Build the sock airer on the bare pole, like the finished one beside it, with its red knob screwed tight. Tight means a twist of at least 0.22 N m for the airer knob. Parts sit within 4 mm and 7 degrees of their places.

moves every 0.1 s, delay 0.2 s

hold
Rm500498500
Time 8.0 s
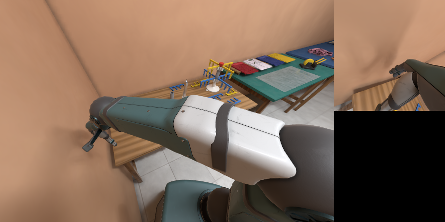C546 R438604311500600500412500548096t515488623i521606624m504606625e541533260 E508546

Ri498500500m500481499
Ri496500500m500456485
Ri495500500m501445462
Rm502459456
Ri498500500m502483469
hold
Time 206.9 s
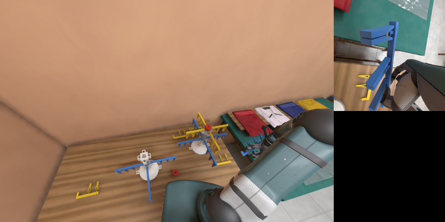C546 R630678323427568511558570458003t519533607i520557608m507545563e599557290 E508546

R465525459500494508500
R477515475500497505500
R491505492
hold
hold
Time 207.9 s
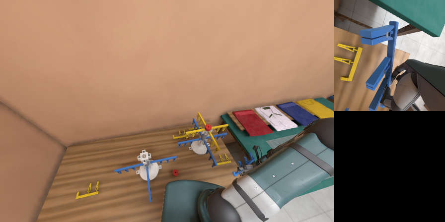C546 R613692300418557503552577463003t519533607i520557608m507545563e605560286 E508546

hold
R479509485498500504500
R458518472495502508500
R447520475488509509500
R447518485480515508500
R452515493475518505500
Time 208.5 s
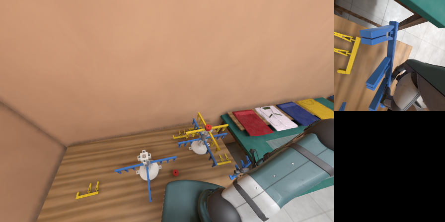C546 R605695295415552503547579460003t519533607i520557608m507545563e607562286 E508546

R458512495471519501500
R463510494469518498500
R466509491468516496500
R468507488468514494500
R471506485469512492500
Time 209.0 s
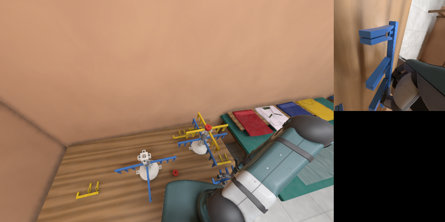C546 R580703289413549508522552417003t519533607i520557608m507545563e608572299 E508546

R478510486474509492500
R485515489481506494500
R492518493489503497500
R497516497
R500510500
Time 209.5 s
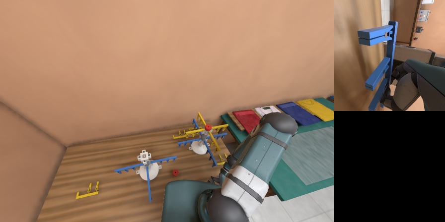C546 R567709282421561496507503400003t519533607i520557608m507545563e604584313 E508546

hold
hold
hold
hold
R499506501500498501500
R497511501500497502500
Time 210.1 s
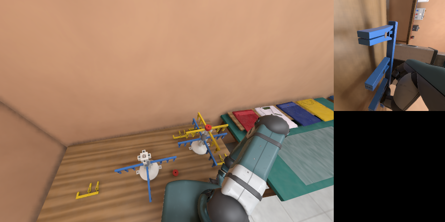C546 R566714281421562494507499400003t519533607i520557608m507545563e605590315 E508546

R498511500500498502500
R499508500
R500506499
R500505500
R500503500
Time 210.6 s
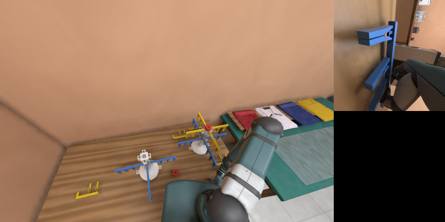C546 R565718281420560492509500400003t519533607i520557608m507545563e605595317 E508546

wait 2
R500500500
hold
Rt501507497i500492495
Rt499500500i500499500
Rt500498500i500502500
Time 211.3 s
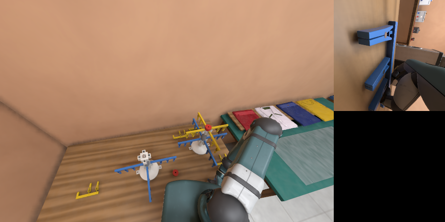C546 R565719281420560492509500400003t519533607i520557608m507545563e605596317 E508546

Rt500495501i500504500
Rt499489499i500512499m500499503
Ri499512499m500499506
Rt499496499i498507499
Rt499501500m500500506
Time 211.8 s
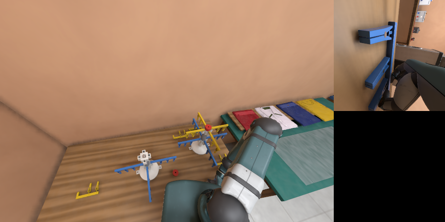C546 R565719281420560492509500400015t518525607i519566608m507545565e605596317 E508546

Rm500500505
Rm500499505
hold
hold
R500496500
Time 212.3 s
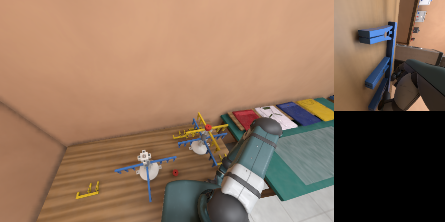C546 R565719281420560492509500400018t517524607i517570608m507543573e605596317 E508546

R500489500
R501482500
R502475501501500500500
R509471503506502499500
R520469506513506496500
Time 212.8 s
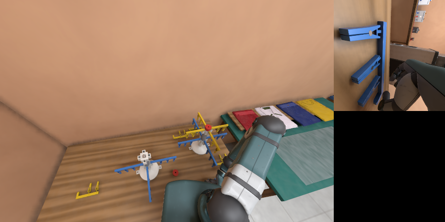C546 R566714281420560493509500400018t517524607i517570607m507543574e604592316 E508546

R531466506519509492500
R539463503523510489500
R541460500522508486500
R540457499519506485500
R536454504514502486500
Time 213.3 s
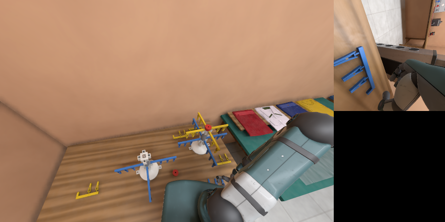C546 R581696285430568523498530405018t517524607i517570607m507543574e604565295 E508546

R530450512509499490500
R522449520504496494500
R514448527500493497500
R506449530498492500500
R500452529497492501500
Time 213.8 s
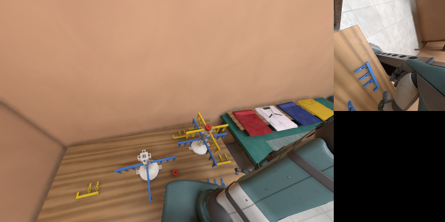C546 R597670291444574537506548412018t517524607i517570607m507543574e583541273 E508546

R497457524497493501500
R495462519498494502500
R495469514498495502500
R496476510498496501500
R497484506
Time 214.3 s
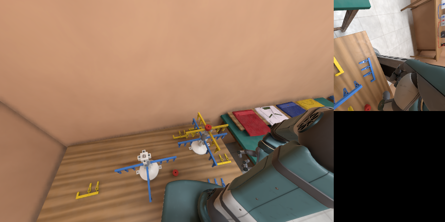C546 R596646304440576526517544412018t517524607i517570607m507543574e568535270 E508546

R499493502
hold
hold
hold
hold
